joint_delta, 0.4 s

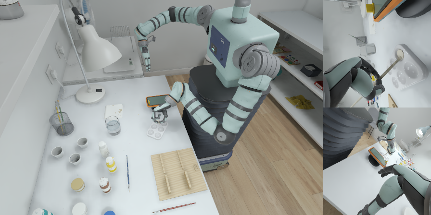R joints 40 73 -40 109 127 -74 -38, 416 -247 126, 0 0 -100, -1 100 0, 81, tips 13 -16 101, 18 94 102, 3 95 103. L joints 24 25 -49 119 17 -126 63, 426 177 61, 19 68 -71, -97 26 0, 0, tips 14 -30 90, 16 -45 91, 5 -38 54. Torso joints 228. Base. Camera 546 694 756, -17 -66 -73, -98 21 4

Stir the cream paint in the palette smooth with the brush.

Rt500500500i500501500m500500500 L518491505476504509493500t500497499i501505497m500500500
